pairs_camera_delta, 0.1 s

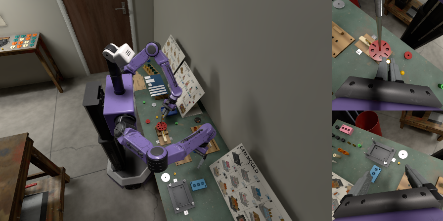R 150 297 1012, -37 86 35, -80 -48 35, 94. L -19 41 1308, -45 83 33, -73 -56 40, 10. Base. Camera 1171, 4 -63 -78

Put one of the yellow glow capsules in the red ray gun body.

R: position x=+0 y=-1 z=+0 | L: position x=+3 y=+21 z=-13 rotation rx=-0.7 ry=-0.2 rz=-0.7 grip=-10 | base forward=+0 left=+0 turn_left=+0.0
